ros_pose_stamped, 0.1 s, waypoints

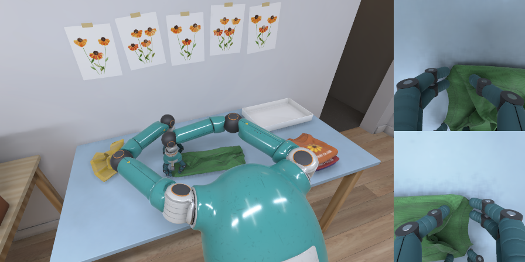R 433 204 26, 8 0 -100, 14 99 1, 30, tips 0 -24 146, 12 23 146, -12 24 147. L 559 182 26, 1 -1 -100, -15 -99 1, 30, tips 0 24 145, 12 -23 147, -12 -23 147. Base. Camera -316 264 843, 77 -20 -60, -30 -95 -6
right_pose: {position: {x: 0.4329, y: 0.2038, z: 0.0255}, orientation: {x: 0.071, y: 0.997, z: 0.004, w: 0.038}}
right_gripper: {position: 0.0305}
right_thumb: {thumb_x: 0.0000, thumb_y: -0.0242, thumb_z: 0.1456}
right_index: {index_x: 0.0115, index_y: 0.0233, index_z: 0.1464}
right_middle: {middle_x: -0.0115, middle_y: 0.0236, middle_z: 0.1468}
left_pose: {position: {x: 0.5593, y: 0.1815, z: 0.0260}, orientation: {x: 0.997, y: -0.077, z: 0.004, w: 0.005}}
left_gripper: {position: 0.0299}
left_thumb: {thumb_x: 0.0000, thumb_y: 0.0239, thumb_z: 0.1453}
left_index: {index_x: 0.0115, index_y: -0.0231, index_z: 0.1467}
left_middle: {middle_x: -0.0115, middle_y: -0.0230, middle_z: 0.1467}
base: {forward: 0.0000, left: 0.0000, turn_left: 0.000}

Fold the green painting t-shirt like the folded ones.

right_pose: {position: {x: 0.4334, y: 0.2034, z: 0.0228}, orientation: {x: 0.071, y: 0.997, z: 0.006, w: 0.035}}
right_gripper: {position: 0.0297}
right_thumb: {thumb_x: 0.0000, thumb_y: -0.0243, thumb_z: 0.1456}
right_index: {index_x: 0.0115, index_y: 0.0234, index_z: 0.1464}
right_middle: {middle_x: -0.0115, middle_y: 0.0234, middle_z: 0.1467}
left_pose: {position: {x: 0.5594, y: 0.1816, z: 0.0220}, orientation: {x: 0.997, y: -0.073, z: 0.007, w: 0.002}}
left_gripper: {position: 0.0297}
left_thumb: {thumb_x: 0.0000, thumb_y: 0.0237, thumb_z: 0.1450}
left_index: {index_x: 0.0115, index_y: -0.0232, index_z: 0.1466}
left_middle: {middle_x: -0.0115, middle_y: -0.0232, middle_z: 0.1466}
base: {forward: 0.0002, left: 0.0002, turn_left: 0.000}
